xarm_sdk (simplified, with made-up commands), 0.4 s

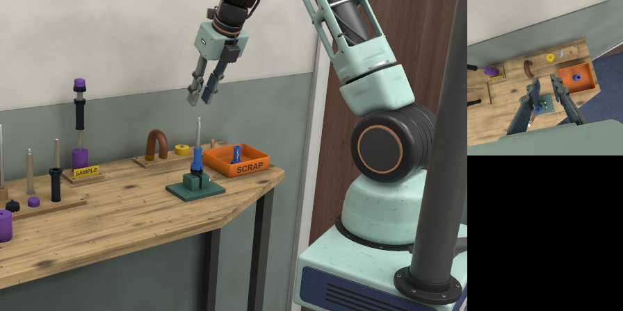R 584 -322 194, 39 -15 -91, -36 -93 0, 29. Camera -251 1000 624, 46 -82 -34, -86 -51 7
arm.set_servo_cartesian([584.3, -322.0, 194.1, -179.9, -24.6, -21.4])
arm.set_gripper_position(176)

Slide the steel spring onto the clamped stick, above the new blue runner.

arm.set_servo_cartesian([631.2, -396.8, 154.9, -179.9, -25.1, -21.4])
